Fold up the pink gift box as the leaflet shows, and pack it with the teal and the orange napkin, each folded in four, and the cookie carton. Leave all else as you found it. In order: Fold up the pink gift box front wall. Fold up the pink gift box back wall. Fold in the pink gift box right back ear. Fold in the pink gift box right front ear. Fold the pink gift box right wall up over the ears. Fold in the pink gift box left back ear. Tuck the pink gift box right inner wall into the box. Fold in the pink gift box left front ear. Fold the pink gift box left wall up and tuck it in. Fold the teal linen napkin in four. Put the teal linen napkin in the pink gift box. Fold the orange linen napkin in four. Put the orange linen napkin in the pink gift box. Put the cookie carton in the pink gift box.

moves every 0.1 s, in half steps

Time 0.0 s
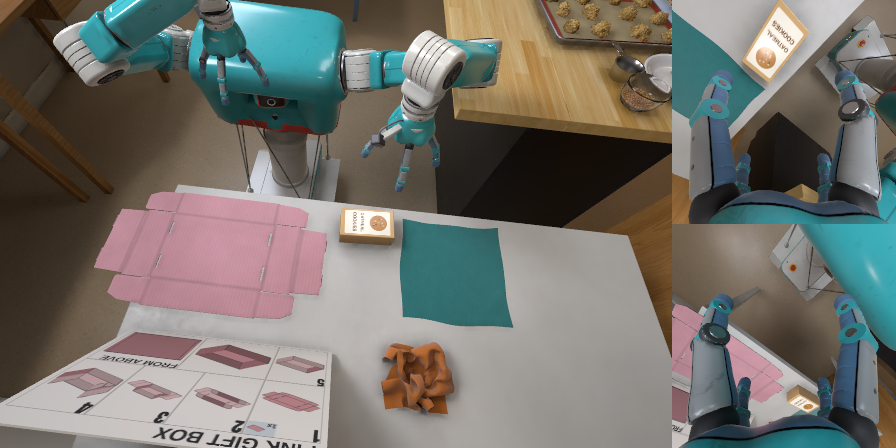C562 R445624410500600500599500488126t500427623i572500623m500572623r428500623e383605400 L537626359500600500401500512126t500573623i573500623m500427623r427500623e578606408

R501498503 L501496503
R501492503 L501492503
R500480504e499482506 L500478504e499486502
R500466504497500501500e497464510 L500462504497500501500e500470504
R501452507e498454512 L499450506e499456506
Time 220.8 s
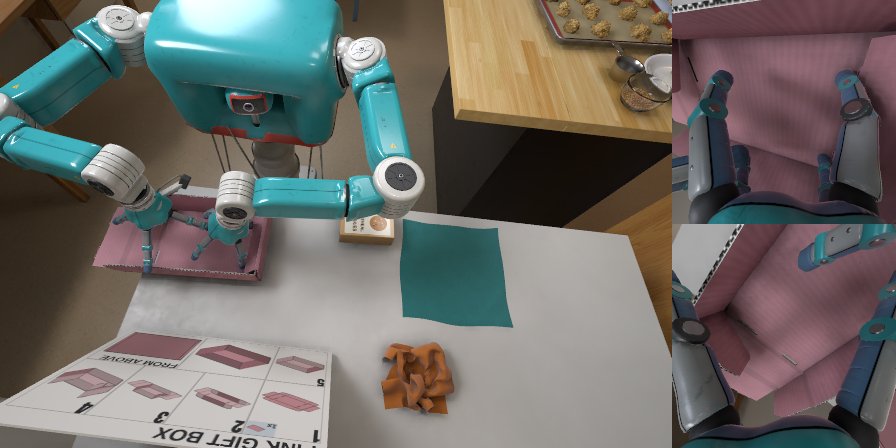C562 R410665334500600500494500400126t500396600i604500600m500604600r396500600e345618363 L440671331464593502570525567126t500573623i572500623m500427623r427500623e532623338

R503506499
R502506501 Lr502500501
R501506503
R499506502
R500504500 Lt500500501
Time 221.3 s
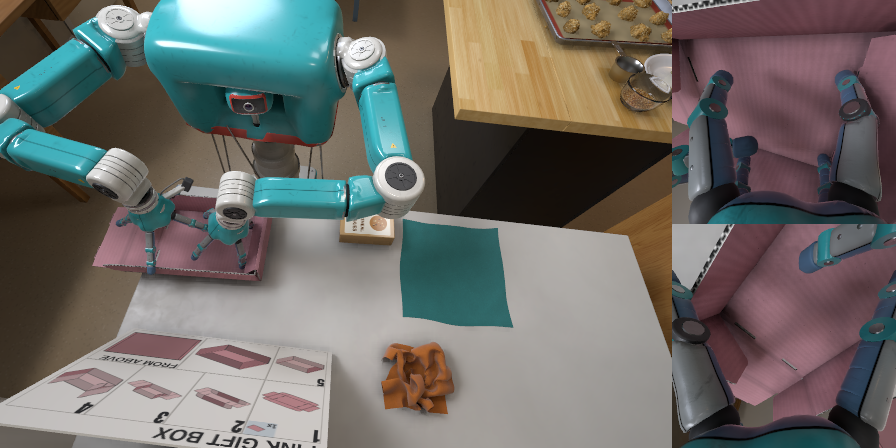C562 R410667334500600500494500400126t500396600i604500600m500604600r396500600e345619364 L440671331464593502570525567126t500573623i573500623m500427623r427500623e532623338

hold
hold
Rm500502498
Lt500500499
R500498500m500502497
R499496497m500503496
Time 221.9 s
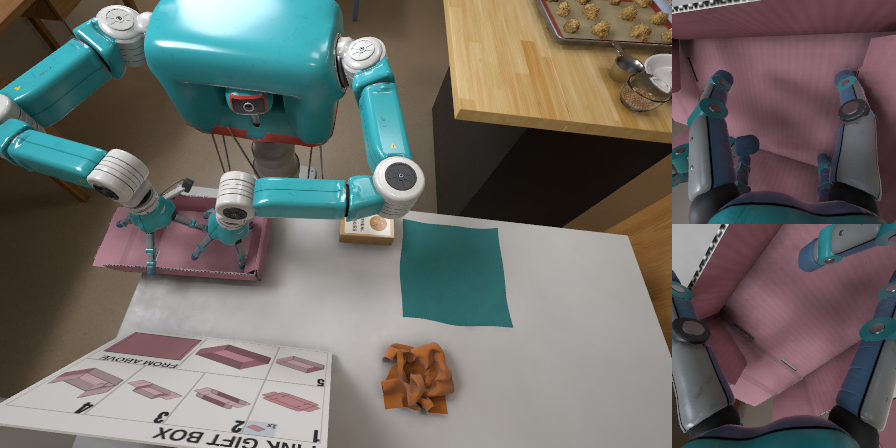C562 R410667334500600500494500400126t500396600i604500600m500604600r396500600e345619364 L440671331464593503570525567126t500573623i573500623m500427623r427500623e532623338

R500494496
hold
Rm500501498
Rt500501501i497500503m500498503r503500503
Rt500510508i488500510m500489510r512500510
Rt500510508m500489509
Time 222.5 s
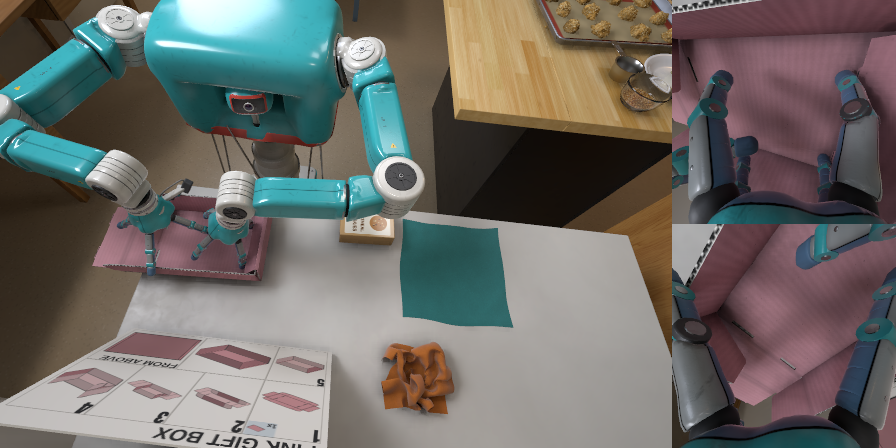C562 R410667333500600500494500400126t500399603i600500605m500602603r400500605e345619363 L440671331464593502570525567126t500573623i573500623m500427623r427500623e532623338

Rt500502502i490500507m500498502r510500507
Rt500492492i502500498m500500501r498500498
Rt500493493i500500501m500498502r500500501 Lt500499501
Rt500499499i499500502m500493506r501500502
R500500504i494500504m500490508r506500504 Lt500498501
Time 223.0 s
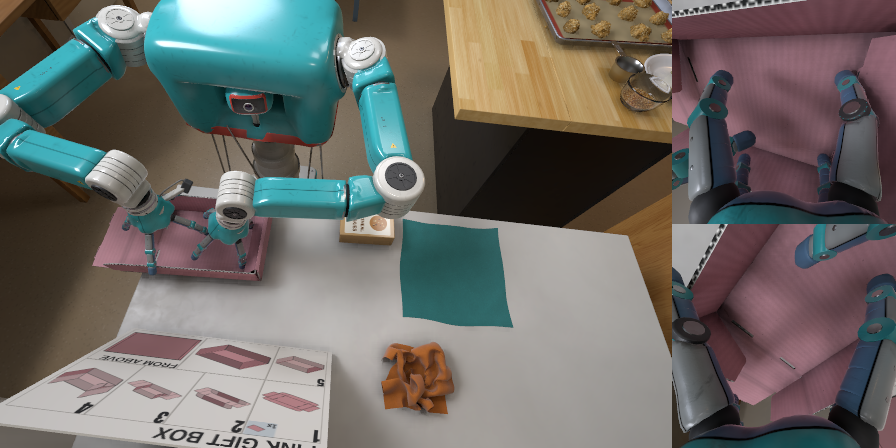C562 R410667333500600500494500400126t500398603i594500610m500599606r406500610e345619363 L441671331464593502570525567126t500573623i573500623m500427623r427500623e532623338

hold
R500500504 Lt500498501
Ri499500501r501500501
R500504504
hold
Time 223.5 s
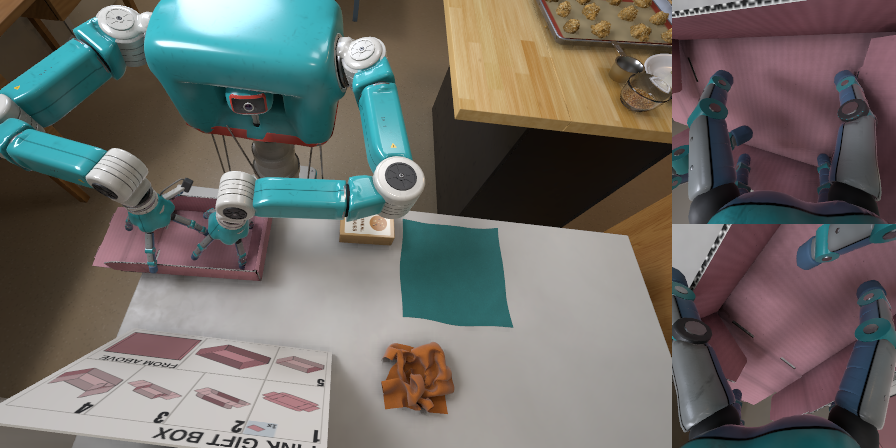C562 R410667334500600499494499400126t500399604i588500614m500596608r412500614e345619364 L441671331464593503570525567126t500572623i573500623m500427623r427500623e532623338

R501504503t500501501
Rm500494505
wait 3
R500502500
R499502497
Rt500504504i494500503m500489508r506500503
R500502500t500507505m500489507
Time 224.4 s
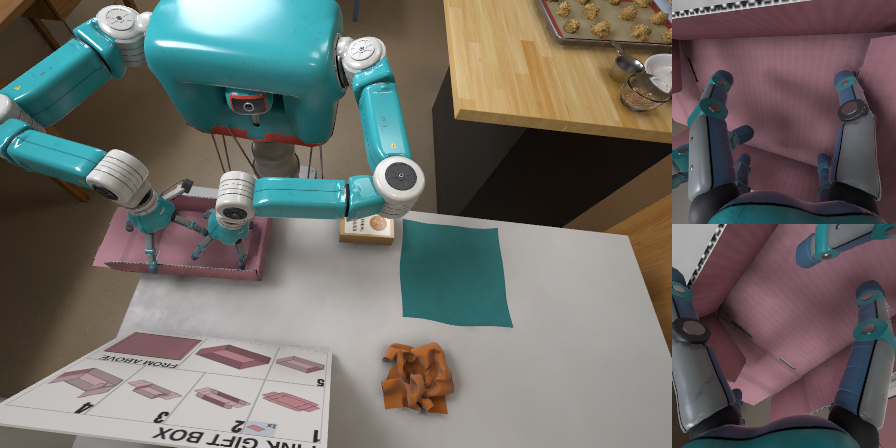C562 R410667333500600499494499400126t500399604i588500614m500596608r412500614e345619363 L441671331464593503570525567126t500572623i573500623m500427623r427500623e532623338

Ri495500502m500490506r505500502
Rm500493505
Rm500494504 Lt500499500
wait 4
L502508501t500498501
L501502503
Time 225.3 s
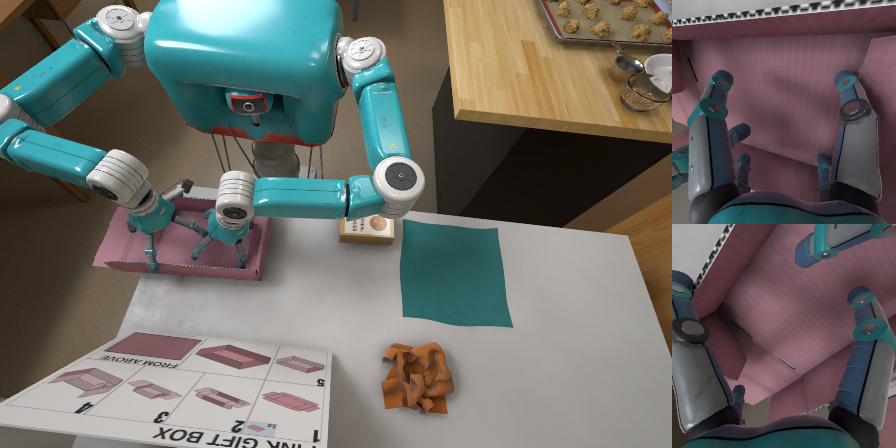C562 R410667333500600499494499400126t500403606i582500617m500592611r418500617e345619363 L441671331464593503570525567126t500572623i573500623m500427623r427500623e532623338

L499498502499498502500
L499494502t500498501
L502492501499500497500t500498501r501500500
L504492500499500493500t500500501
L504496500499500490500t500502499r498500499
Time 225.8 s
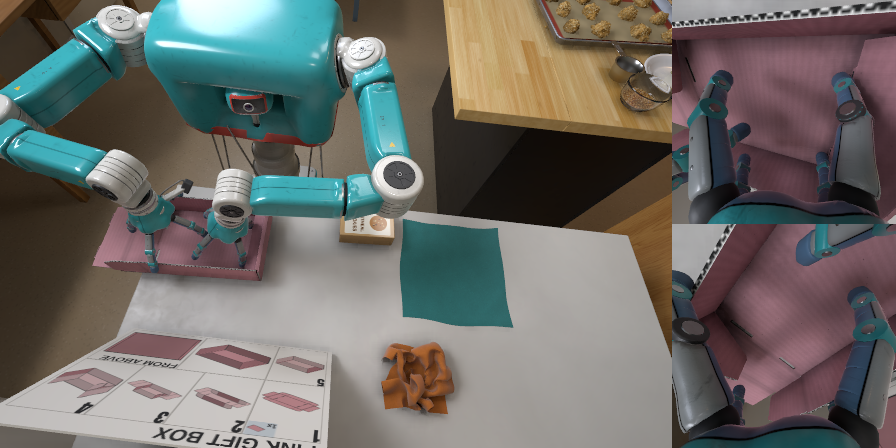C562 R410667333500600499494499400126t500404607i582500617m500592611r418500617e345619363 L441670331468595502571522567126t500570625i573500623m500427623r430500624e531621337

L506500501499500490500
L506502501499500488500t500503498r497500499
L506500501499500488500r496500498
L506500501498500487500t500504498
L507500499499500488500r495500498
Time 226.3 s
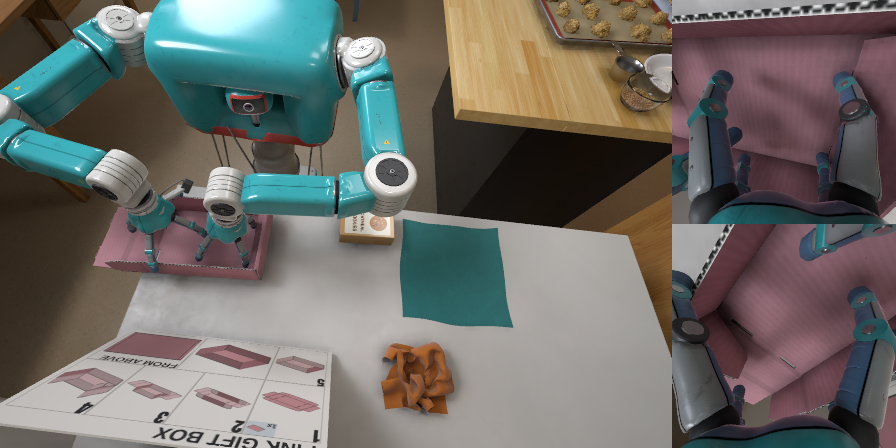C562 R410667333500600499494499400126t500404607i582500617m500592611r418500617e345619363 L443671331478597501573516567126t500571623i573500623m500427623r430500624e528619337

L507500499499500488500t500504499
L506500501499500490500t500504499
R499504502t500503503m500495503 L509502500499500488500r495500498
L509502500498500487500r494500498
L511502501498500487500t500505498
